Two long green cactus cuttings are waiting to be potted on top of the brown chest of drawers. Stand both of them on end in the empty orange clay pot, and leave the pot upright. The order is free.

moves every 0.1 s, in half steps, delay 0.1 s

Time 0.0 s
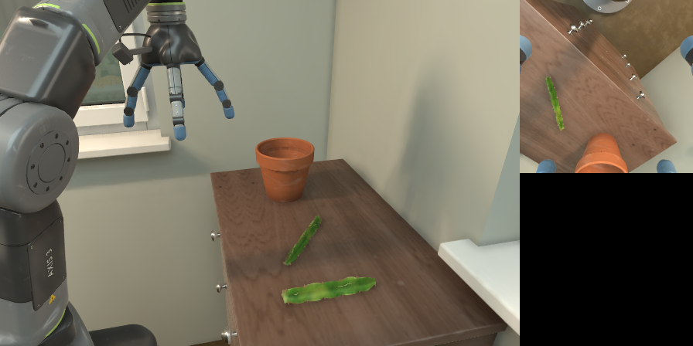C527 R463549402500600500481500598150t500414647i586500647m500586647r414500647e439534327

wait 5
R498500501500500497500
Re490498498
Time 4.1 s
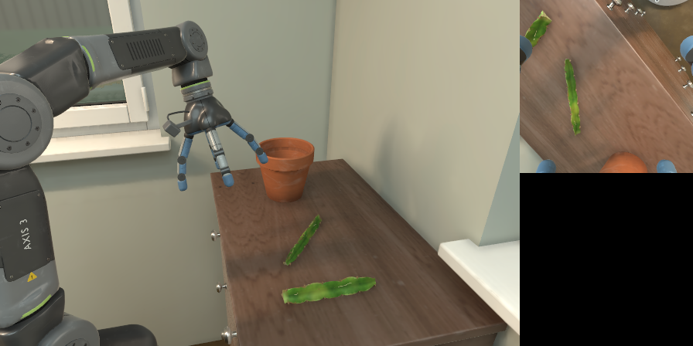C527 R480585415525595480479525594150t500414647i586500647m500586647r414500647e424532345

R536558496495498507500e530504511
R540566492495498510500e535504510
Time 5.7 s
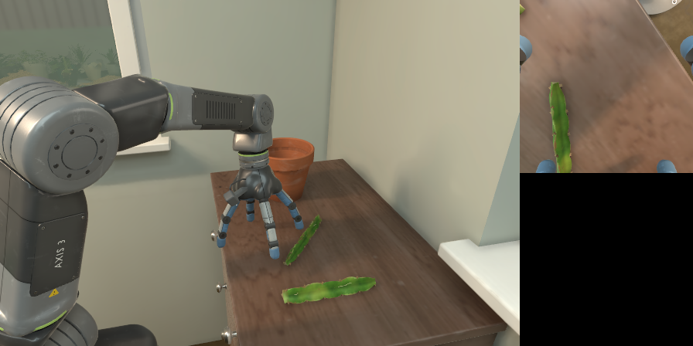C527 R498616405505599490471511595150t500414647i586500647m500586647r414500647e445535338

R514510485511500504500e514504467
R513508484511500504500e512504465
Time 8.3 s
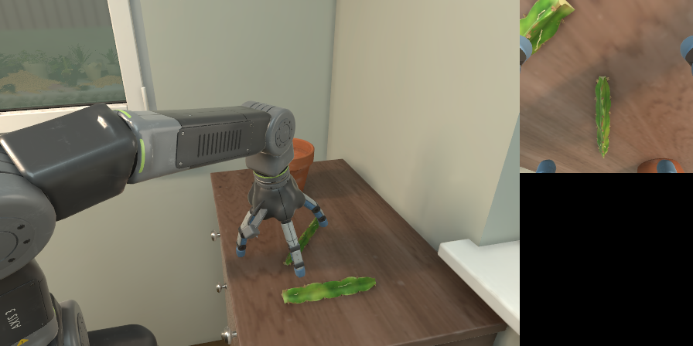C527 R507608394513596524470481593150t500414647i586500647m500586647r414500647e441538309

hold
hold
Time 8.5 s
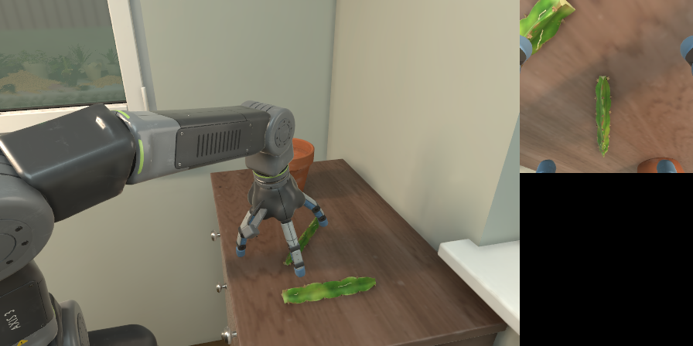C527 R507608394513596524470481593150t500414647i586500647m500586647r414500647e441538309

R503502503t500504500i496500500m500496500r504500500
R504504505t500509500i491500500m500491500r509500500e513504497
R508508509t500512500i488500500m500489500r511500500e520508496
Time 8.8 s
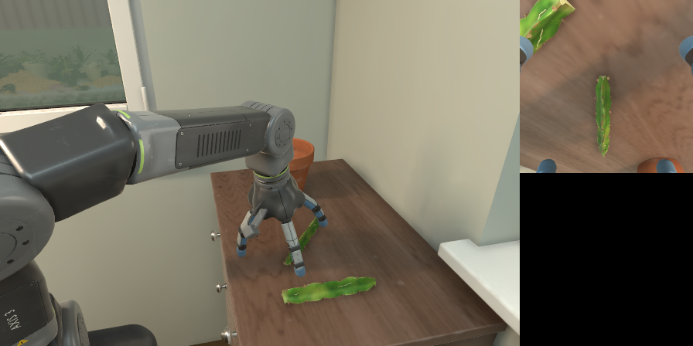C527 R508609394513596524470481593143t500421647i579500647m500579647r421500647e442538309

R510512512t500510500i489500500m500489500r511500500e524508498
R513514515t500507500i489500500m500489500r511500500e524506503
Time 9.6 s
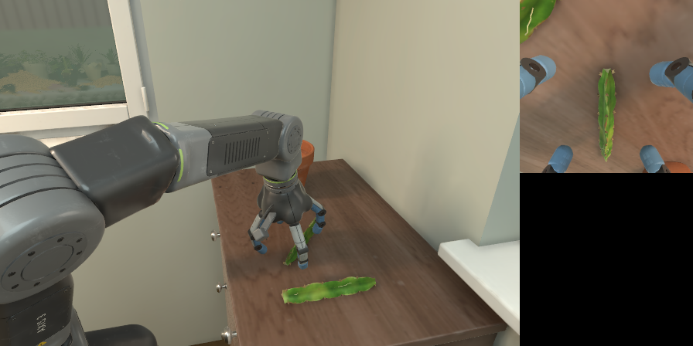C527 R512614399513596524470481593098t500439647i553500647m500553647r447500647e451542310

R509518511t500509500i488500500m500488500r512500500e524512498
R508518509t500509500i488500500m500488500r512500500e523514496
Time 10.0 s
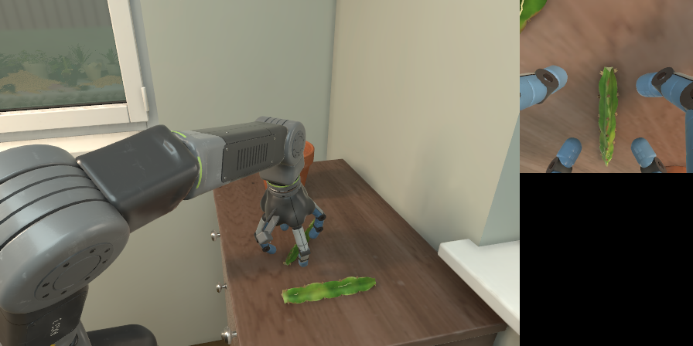C527 R513617401513596524470481593073t500450647i539500647m500539647r461500647e456544309

R501520504t500512499i492500499m500488499r512500499e519514491
R501520502t500513499i494500499m500494499r506500499
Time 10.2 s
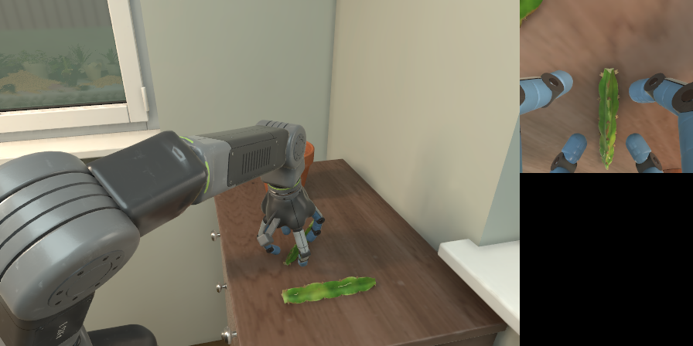C527 R513619401513596524470481593062t500456647i534500647m500534647r466500647e458545309

R501520502t500513500i496500500m500496500r504500500
R501520502t500503500i498500500m500498500r502500500
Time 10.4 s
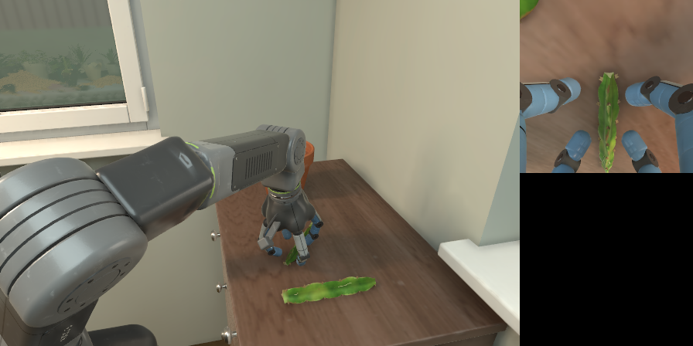C527 R514621401513596524470481593049t500466647i531500647m500531647r469500647e459546309

R500518500t500502499i492500498m500492498r508500498
R500516500t500502500i499500500m500499500r501500500
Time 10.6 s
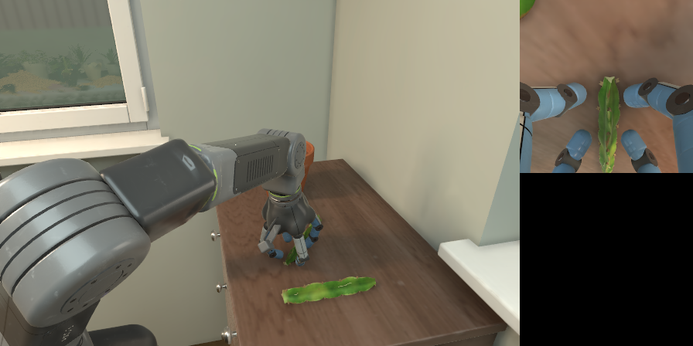C527 R514622401513596524470481593048t500465646i530500646m500529646r471500646e459546309

R500510500t500502500i498500500m500498500r502500500
R500506500t500505500i496500499m500496499r504500499
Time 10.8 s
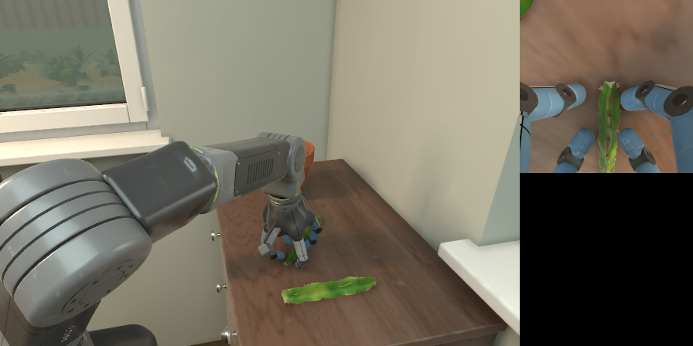C527 R514623401513596524470481593044t500467646i528500646m500527646r473500646e460546309

Rt500508498i489500496m500490496r510500496
Rm500490496r510500496
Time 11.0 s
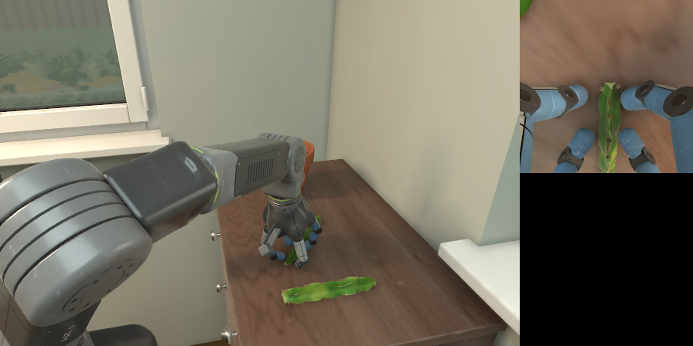C527 R514624401513596524470481594033t500472645i522500644m500522644r478500644e460546309

Rt500500501i505500502m500506502r494500502
hold
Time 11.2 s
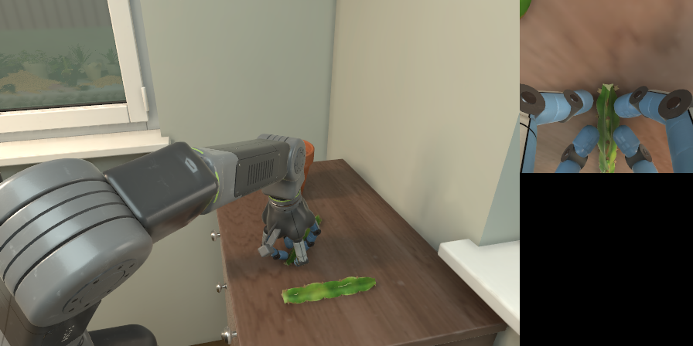C527 R514624401513596524470481593030t500474645i520500643m500520643r480500643e460546309

Rt500499502i504500503m500504503r496500503
Rt500503501i497500501m500497501r503500501
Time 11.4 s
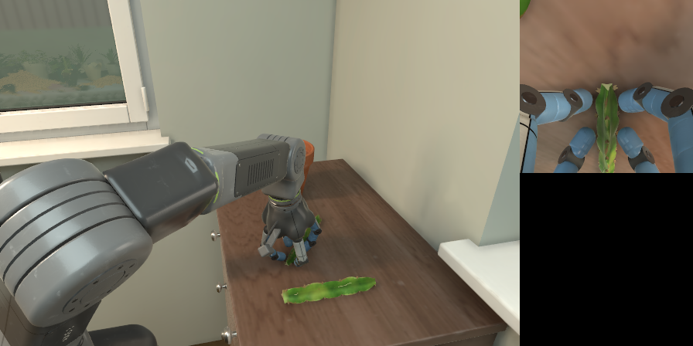C527 R513624401513596524470481593039t500473646i527500646m500527646r473500646e460546309

hold
Rt500504500i495500500m500495500r505500500
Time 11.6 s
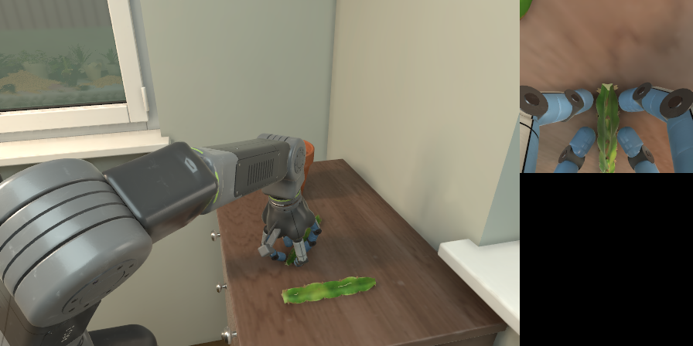C527 R514624401513596524470481594033t500475646i524500647m500524647r476500647e460546309

Rt500505500i495500500m500495500r505500500
Ri495500500m500495500r505500500
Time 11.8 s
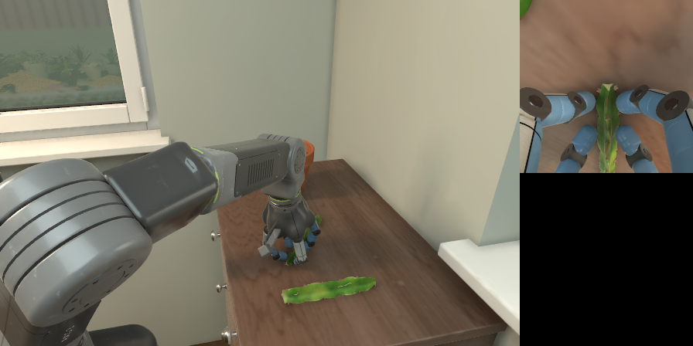C527 R514624401513596524470481593026t500478646i521500647m500521647r479500647e460546309

Rt500504500i495500500m500495500r505500500
Rt500505500i495500500m500495500r505500500
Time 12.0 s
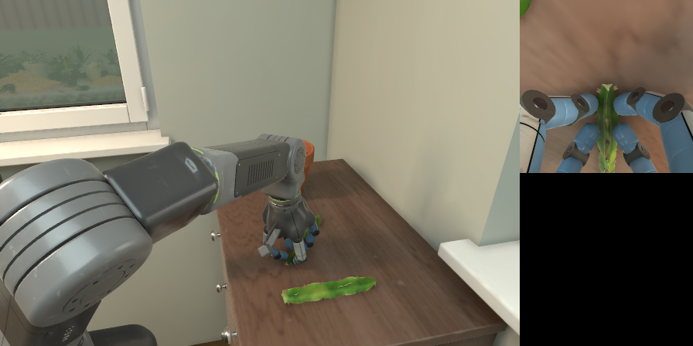C527 R514624401513596524470481593023t500480646i519500647m500518647r482500647e460546309

Ri494500500m500495500r505500500
Rt500505500i494500500m500494500r506500500
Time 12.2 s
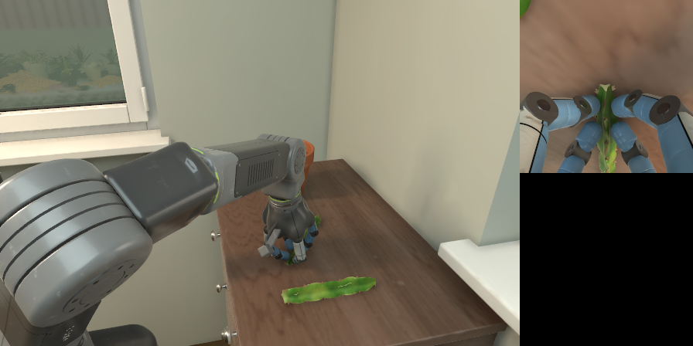C527 R514624401513596524470481593016t500483647i516500647m500515647r485500647e460546309

Rt500499500i499500500m500494500r506500500
Ri500499499m500494500r506500500
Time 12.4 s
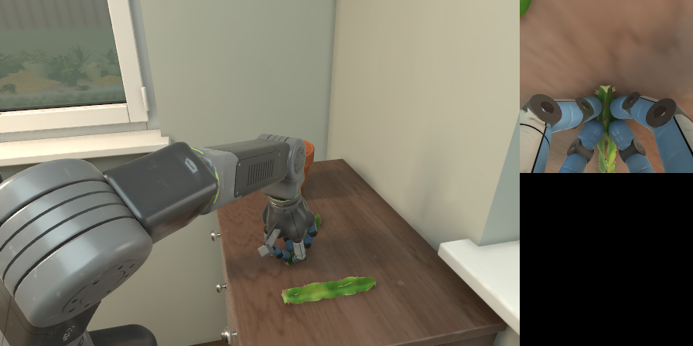C527 R514624401513596524470481593013t500483647i515501648m500513647r487500647e460546309

Rt500501499i498499498m500498499r502500499
Rt500506498i492499496m500494496r506500496
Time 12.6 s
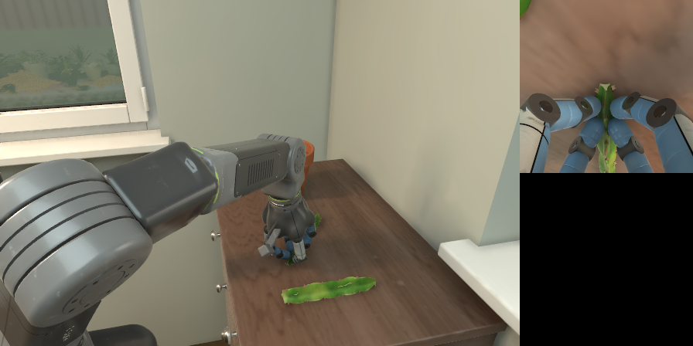C527 R514624401513596524470481593013t500482647i515500647m501512648r488499648e460546309

Rt500509497i487500495m499490494r511501494
Rt500509496i485500493m499488493r513501493
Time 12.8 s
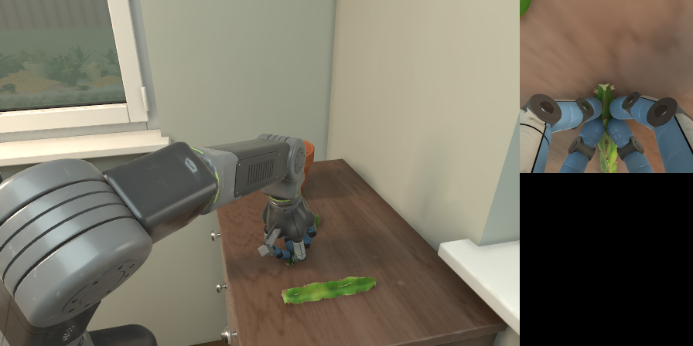C527 R514624401513596524470481593009t500485646i515501647m501510646r489499647e460546309

hold
hold
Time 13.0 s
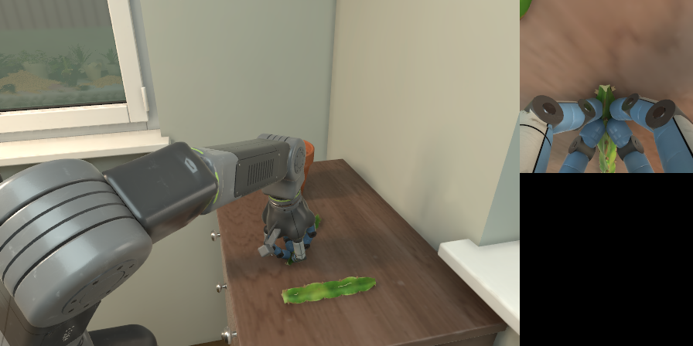C527 R514624401513596524470481593008t500486646i514501647m501510646r489499647e460546309

R500492500502498499500
R500478500502492496500
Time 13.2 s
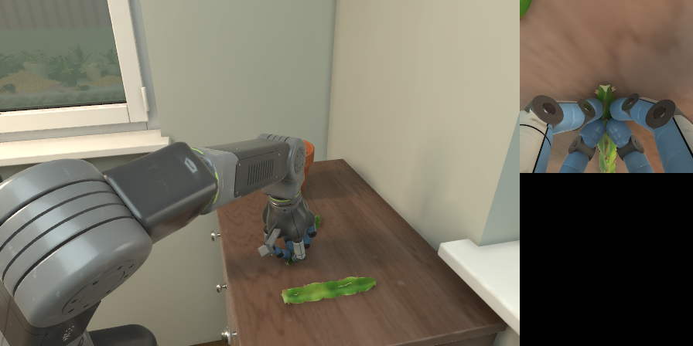C527 R514623401513596524470481593008t500486646i514502647m501509646r489499646e459546309

R500452500503482492500
R500424503505472488500
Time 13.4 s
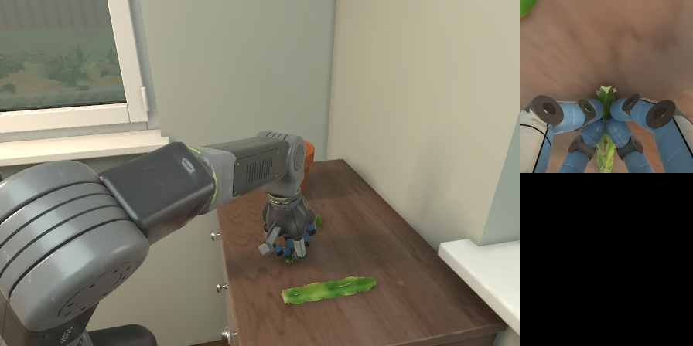C527 R514618401514595526463481591007t500486646i514502647m501509645r490498646e459546307

R497398505508464482500
R495380510512460477500
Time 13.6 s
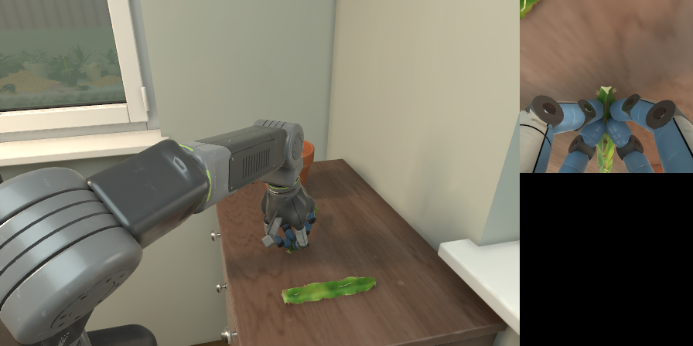C527 R513608402517594531451481585007t500486646i514502647m501509645r490498646e458547304

R492368512516458473500
R492362515518456469500
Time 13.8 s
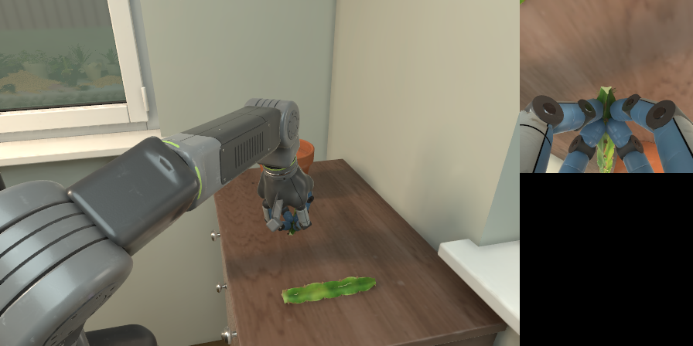C527 R513599403519591536442481579007t500486646i514502647m501509645r490498646e457548300

R490358519520456465500
R490358522519456460500
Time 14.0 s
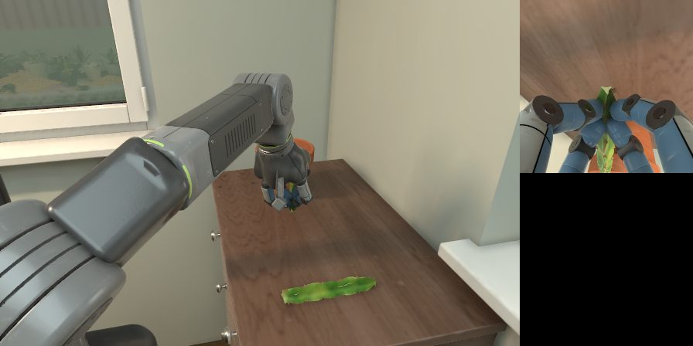C527 R512583405525585547426485566007t500486646i514502647m501509645r490498646e457550297

R491362532516452454500
R493372541512448450500
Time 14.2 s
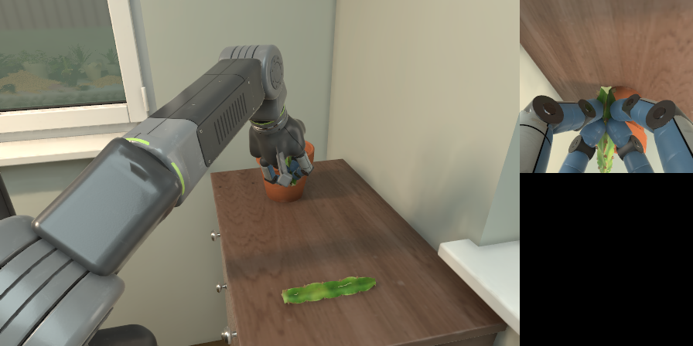C527 R511570408529579555416494553007t500486646i514502647m501509645r490498646e458552295

R496390551508446445500
R500410558504446444500
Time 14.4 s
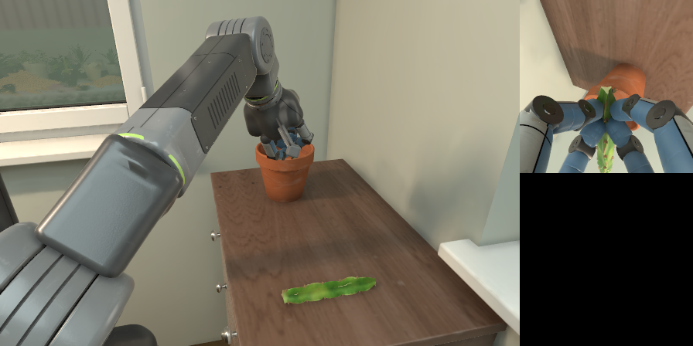C527 R511560413532572562408508538007t500486646i514502647m501509645r490498646e460553297

R502430567497448442500
R503446571493448440500
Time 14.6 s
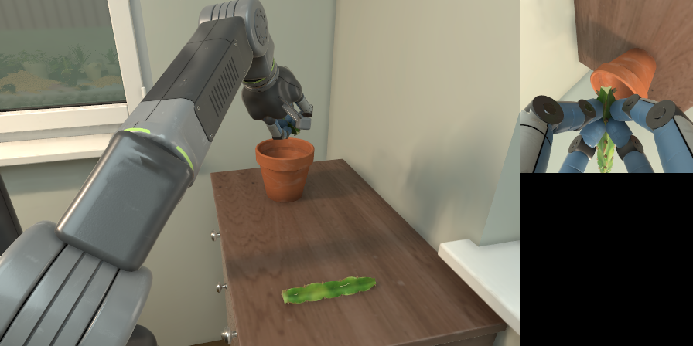C527 R511555418534568565406522526007t500486646i514502647m501509645r490498646e464553300

R505458573489450438500
R507468576488450437500
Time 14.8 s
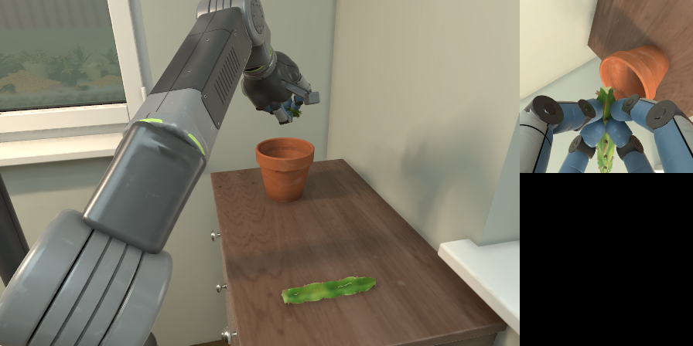C527 R512550424535563569409540510007t500486646i514502647m501509645r490498646e467553304

R507476579485452436500
R508484580483454438500
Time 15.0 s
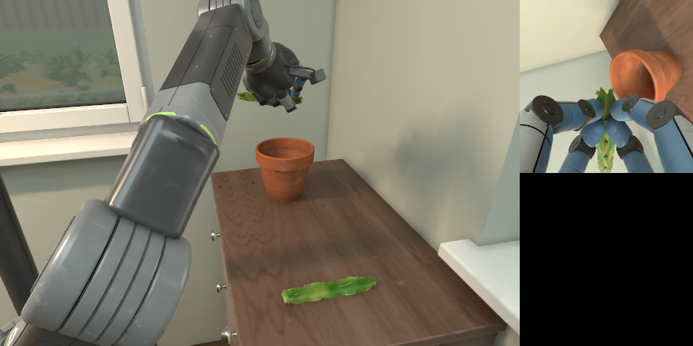C527 R513547434537559572422562490007t500486646i514502647m501509645r490498646e470553309

R510490582480456438500
R511494583480456438500
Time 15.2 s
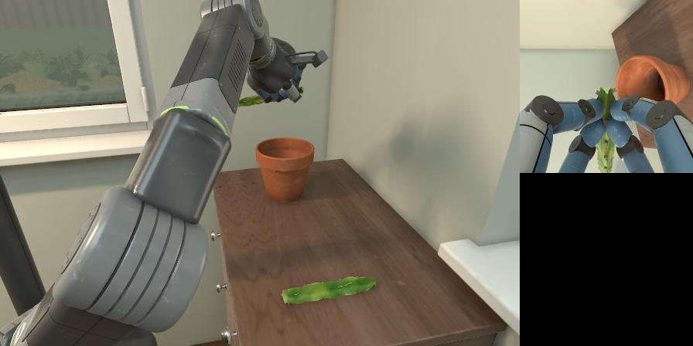C527 R513547439538557573433572479007t500486646i514502647m501509645r490498646e472553314

R511498583479456436500
R511500583479458436500
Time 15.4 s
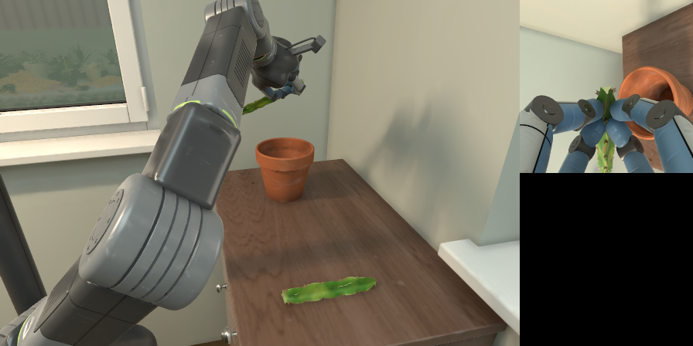C527 R514546447538554575453581466007t500486646i514502647m501509645r490498646e474554320

R511500583478460435500
R511500583478460435500
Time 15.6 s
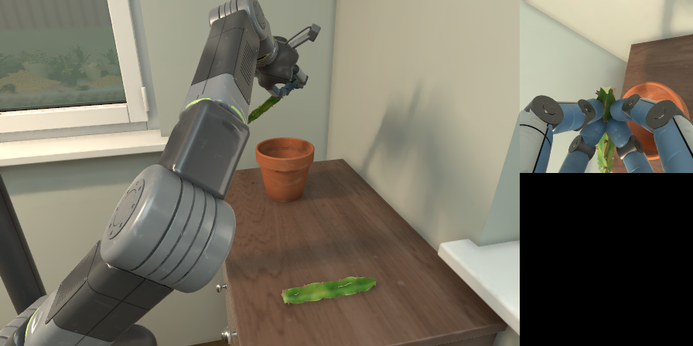C527 R516546457540551577481586453007t500486646i514502647m501509645r490498646e476554326

R511500583478460435500
R511502583478462435500
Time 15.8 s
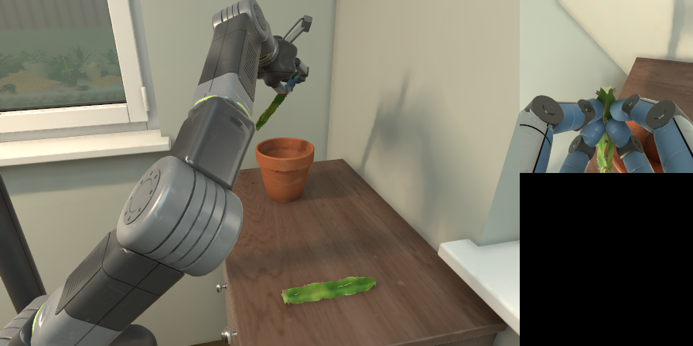C527 R516546463540549578499585447007t500486646i514502647m501509645r490498646e478555333

R510502579479466436500
R509500572479470442500
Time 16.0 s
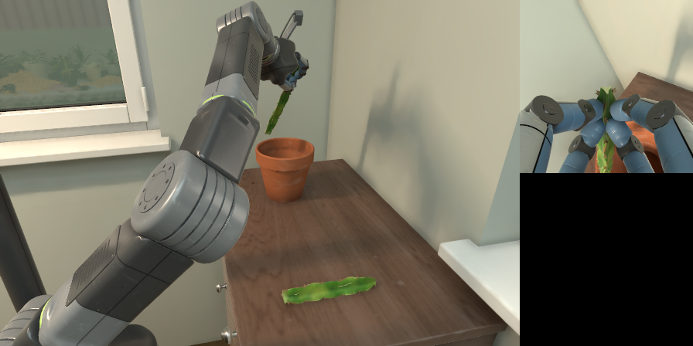C527 R517546470541546579523579442007t500486646i514502647m501509645r490498646e479557339

R507500554485476455500
R504500536489484469500
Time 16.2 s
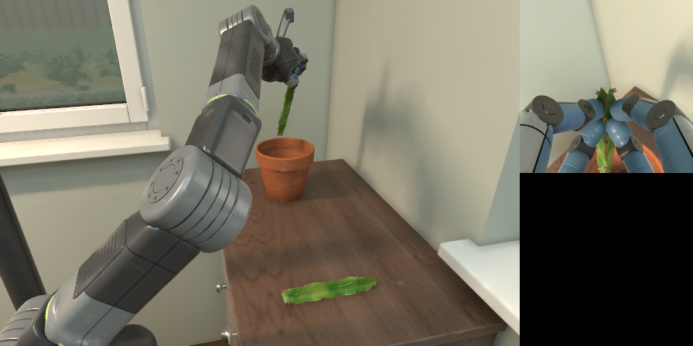C527 R518546476541544580540570441007t500486646i514502647m501509645r490498646e479558344

R502500517
hold
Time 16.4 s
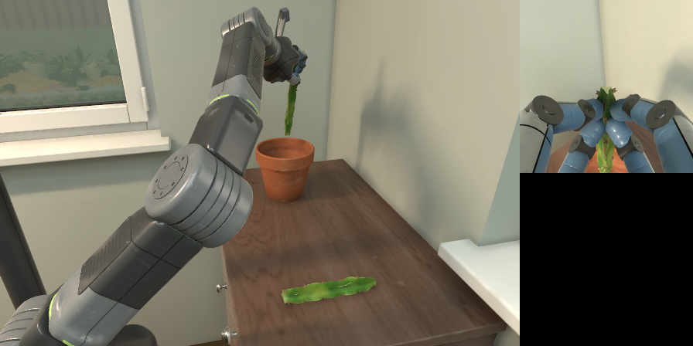C527 R518546478541543580546566441007t500486646i514502647m501509645r490498646e479558346

hold
R502500499500500500500
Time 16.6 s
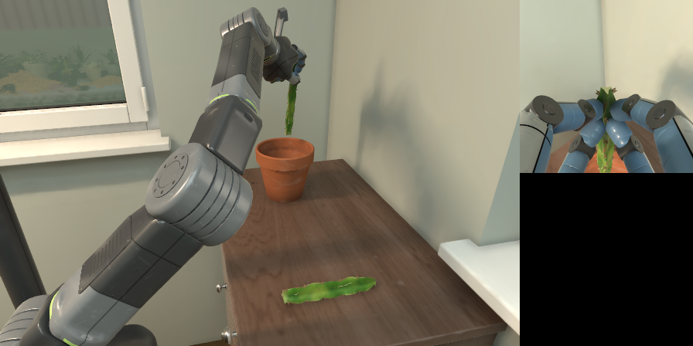C527 R518546478541543580546566441007t500486646i514502647m501509645r490498646e479558346

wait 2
R501516502
R501538502498500501500
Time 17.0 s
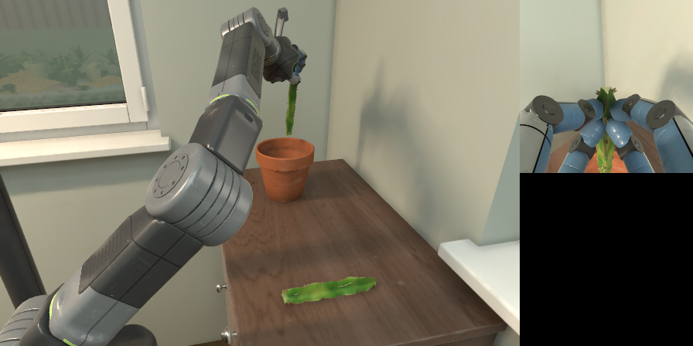C527 R518547478541543580546566441007t500486646i514502647m501509645r490498646e479558346

R503572503496500501500
R503598503494500502500
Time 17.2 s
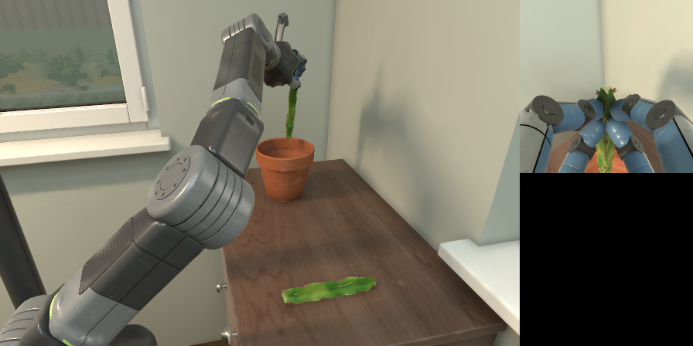C527 R518552478541544580546565440007t500486646i514502647m501509645r490498646e480559345

R505612506494500502500
R502610506493500504500
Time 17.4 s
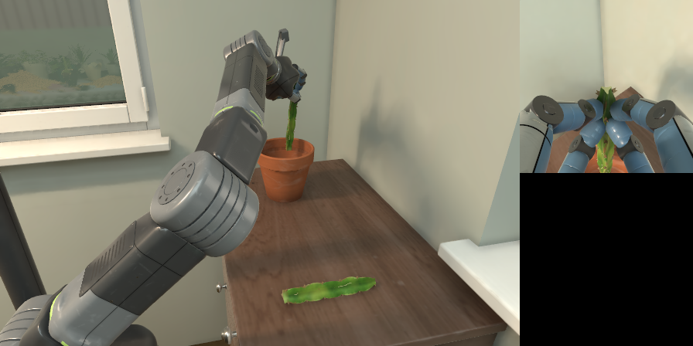C527 R519563479541546579545565439007t500486646i514502647m501509645r490498646e482560343

R502602506
R504594505494500502500
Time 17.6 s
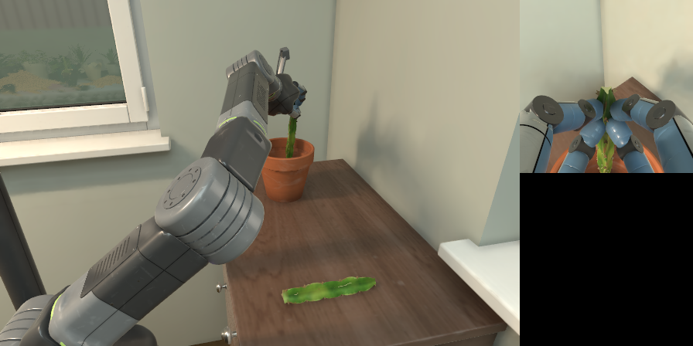C527 R519572479541548578545564437007t500486646i514502647m501509645r490498646e483562342

R503580503
R501564502496500501500
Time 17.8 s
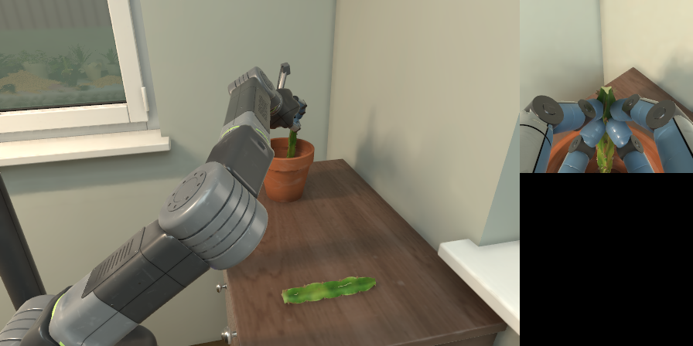C527 R520582480540549577545563436007t500486646i514502647m501509645r490498646e484563341

R500544500
R501528502e508512501
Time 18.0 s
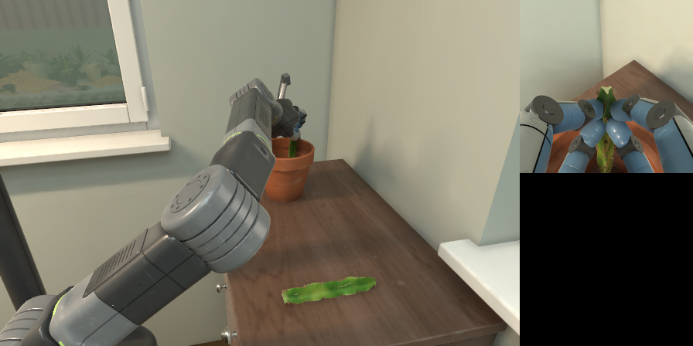C527 R520586480540550577544563436007t500486646i514502647m501509645r490498646e485564341

R500514503
hold
